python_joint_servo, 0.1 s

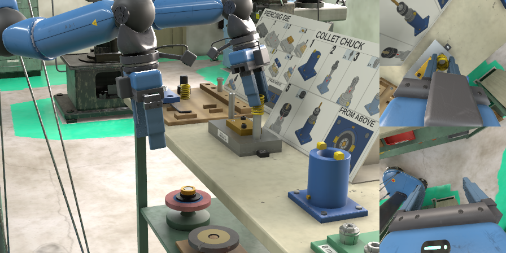R joints 8 19 88 1 -100 132, 574 -283 139, 13 -1 -99, 64 -76 9, 94. L joints -8 27 71 2 -80 -8, 657 130 118, 30 -8 -95, -26 -96 0, 29. Torso joints 830. Base. Camera 1061 -1270 489, -37 88 -29, 92 38 0
right.servo_j([0.141, 0.340, 1.530, 0.010, -1.744, 2.299])
right.gripper.move(0.094)
left.servo_j([-0.133, 0.465, 1.240, 0.038, -1.395, -0.136])
left.gripper.move(0.029)
torso.move(0.830)
base.move(0.000, 0.000, 0.000)

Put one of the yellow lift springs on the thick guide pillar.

left.servo_j([-0.132, 0.464, 1.194, 0.038, -1.348, -0.138])
left.gripper.move(0.000)
